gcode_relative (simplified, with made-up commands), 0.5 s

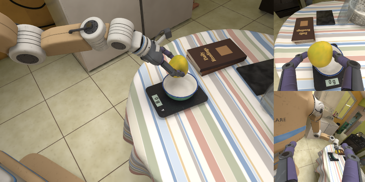R 260 71 1101, -48 83 -29, 73 56 40, 126, tips 0 -74 146, 0 74 147. L 432 660 734, 52 47 -71, 67 -74 0, 62, tips 0 41 146, 0 -38 146. Camera 599 183 1228, -37 51 -78, 87 48 -10

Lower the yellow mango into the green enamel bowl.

T2 G91 G1 X16.5 Y-22.0 Z-54.4 A0.0 B0.0 C-1.4 S47.3
